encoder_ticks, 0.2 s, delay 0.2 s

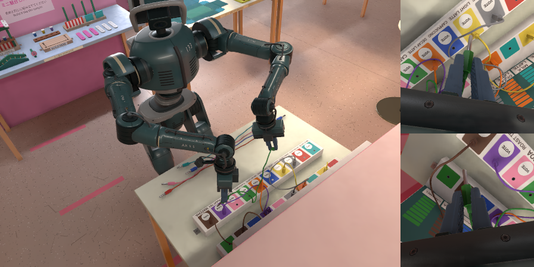R joints 92 21 -102 68 85 -82 -4, 589 -150 202, 11 -15 -98, -78 60 -18, 12. L joints 87 27 -94 88 75 -90 14, 523 142 199, 14 19 -97, 73 65 23, 12. Torso joints 434. Base. Camera 1120 -528 1119, -63 37 -68, 58 81 -9
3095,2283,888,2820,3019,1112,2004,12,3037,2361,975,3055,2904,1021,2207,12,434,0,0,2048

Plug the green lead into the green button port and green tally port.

3041,2371,961,2771,3036,1306,1901,0,2985,2264,1023,3034,2806,1177,2361,0,437,0,0,2048
